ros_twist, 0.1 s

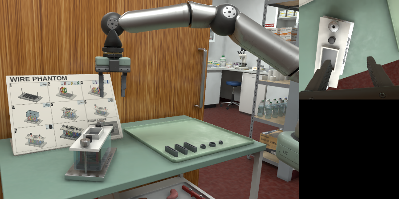R 677 -216 1092, 0 0 -100, -100 -6 0, 60. Base. Camera 739 643 1242, -21 -96 -19, -98 21 4

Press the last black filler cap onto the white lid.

finished: true
